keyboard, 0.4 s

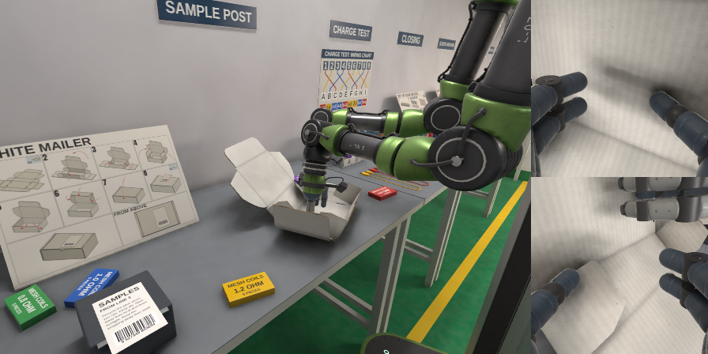R 140 367 848, -33 64 -69, -28 -76 -58, 66, tips 0 -42 146, 12 40 147, -12 41 147. L 151 401 743, 17 92 36, -40 40 -83, 51, tips 0 34 145, 12 -34 146, -12 -34 146. Base. Camera 432, 0 37 93, 100 0 0

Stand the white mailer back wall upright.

R> d76 r18 w69 i4 l2 thumb 0 1 0 L> z27
